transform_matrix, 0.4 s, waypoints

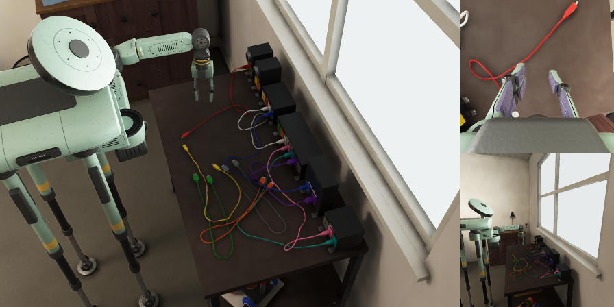R 570 248 88, -9 -24 -97, -94 34 0, 44. Base. Camera 228 -1181 1483, 19 61 -77, 94 -33 -3
matrix: -0.328 -0.940 -0.091 0.570 -0.909 0.341 -0.239 0.248 0.256 0.004 -0.967 0.088; gripper: 0.044
base: 0.000 0.000 0.000

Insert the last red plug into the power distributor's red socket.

matrix: -0.776 -0.596 -0.207 0.506 -0.576 0.803 -0.154 0.185 0.258 0.000 -0.966 0.088
base: 0.000 -0.001 0.000
